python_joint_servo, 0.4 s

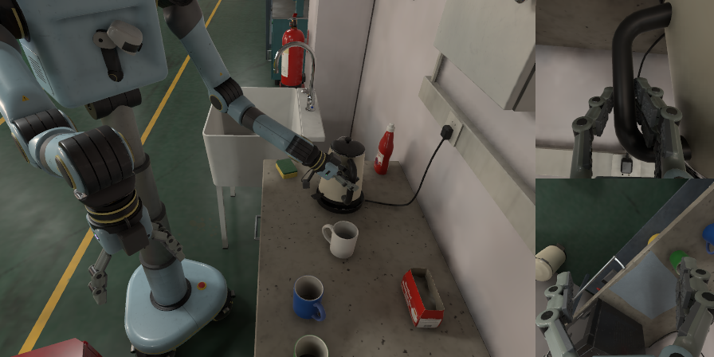R joints 58 0 57 0 -115 0, 630 -240 425, 0 0 -100, 0 100 0, 104. L joints 16 13 63 -35 -42 65, 586 482 168, 60 55 -58, -70 71 -4, 21. Torso joints 747. Camera 1010 -324 894, -56 54 -63, 69 72 0
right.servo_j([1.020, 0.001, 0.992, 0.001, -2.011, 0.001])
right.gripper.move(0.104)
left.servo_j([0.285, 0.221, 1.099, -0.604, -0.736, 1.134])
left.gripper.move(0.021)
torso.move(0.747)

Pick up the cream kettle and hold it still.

right.servo_j([1.017, 0.002, 0.997, 0.002, -2.012, 0.001])
left.servo_j([0.275, 0.219, 1.175, -0.593, -0.812, 1.063])
left.gripper.move(0.000)
